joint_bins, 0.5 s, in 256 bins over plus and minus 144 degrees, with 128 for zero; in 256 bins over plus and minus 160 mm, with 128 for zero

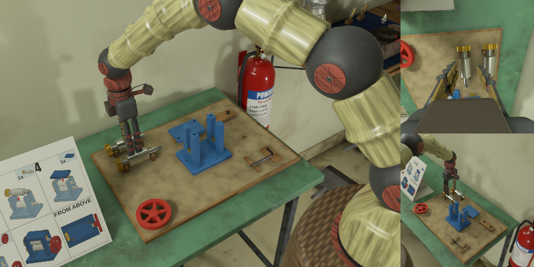R joints -10 43 22 66 0 49 -68, 738 125 106, 0 -1 -100, 98 -20 0, 52. Torso joints 295. Base. Camera -43 548 880, 56 -51 -65, -69 -73 -2

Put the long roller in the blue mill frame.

128 128 129 129 129 126 127 100 128 128 128 128
